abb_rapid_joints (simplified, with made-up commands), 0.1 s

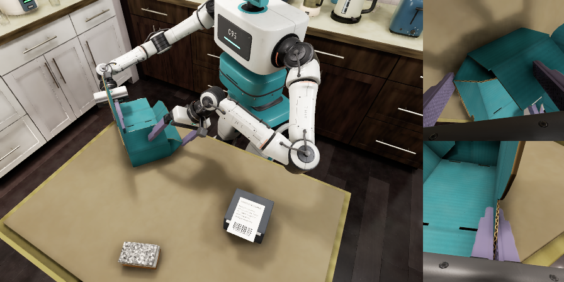R joints 52 32 -49 58 -64 68 -81, 596 -104 887, 13 88 -45, 99 -15 -1, 2. L joints 50 48 -53 126 54 -74 142, 481 104 942, 49 -39 -78, 81 -12 57, 122. Torso joints 363. Base. Camera 675 717 1632, -35 -57 -75, -85 52 0
T_ROB_R: MoveAbsJ [51.8,32.1,-48.8,57.8,-63.9,68.3,-81.2], v10, fine, tool0;
T_ROB_R: g_MoveTo 2.4;
T_ROB_L: MoveAbsJ [49.7,47.8,-52.8,126.3,53.7,-74.4,141.8], v10, fine, tool0;
T_ROB_L: g_MoveTo 122.1;
Set_torso [362.7];
Set_base [0.0,0.0,0.0];

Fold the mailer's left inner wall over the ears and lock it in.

T_ROB_R: MoveAbsJ [51.9,32.3,-49.0,58.3,-64.4,67.8,-80.8], v20, fine, tool0;
T_ROB_R: g_MoveTo 1.3;
T_ROB_L: MoveAbsJ [53.2,43.8,-52.8,119.7,57.3,-76.4,139.1], v300, fine, tool0;
T_ROB_L: g_MoveTo 90.0;
Set_base [0.0,-0.1,0.0];
